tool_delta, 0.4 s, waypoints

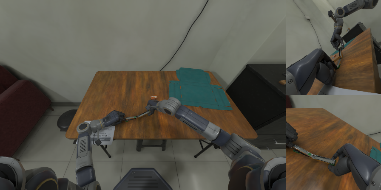R 38 598 382, -27 96 -7, -26 0 97, 7, tips 16 30 124, 16 60 125, 7 45 63, -10 42 56, -22 42 51. L -120 627 341, 62 70 36, -61 71 -35, 0, tips 21 -44 81, 17 -48 125, 6 -44 75, -10 -41 66, -22 -39 60. Base. Head 0 48. Camera 641, 0 74 67, 100 0 0

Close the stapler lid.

R535500472500498499493t502514496i502487496m500500500r500501499l501499500 L501503503499500500500t500500500i501505498m500500500r500500500l500500501 B500499500 E499500
